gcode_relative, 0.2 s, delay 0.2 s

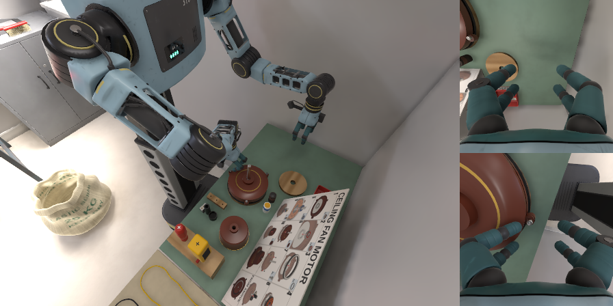R 244 -6 835, 2 -1 -100, -100 -8 -2, 49, tips 19 -27 116, 19 38 120, -19 37 120, -19 -36 120. L 481 189 954, 1 0 -100, 18 98 0, 60, tips 18 38 131, 19 -39 131, -19 -38 131, -19 38 131. Base. Camera 476 -452 1583, -28 54 -79, 90 43 -2

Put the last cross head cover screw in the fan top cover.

T1 G91 G1 X0.0 Y0.0 Z0.0 A0.0 B0.0 C0.0 S72.6
T1 M100 (thumb) -1.0 -1.4 -1.1
T2 G91 G1 X0.0 Y0.0 Z0.0 A0.0 B0.0 C0.0 S60.0
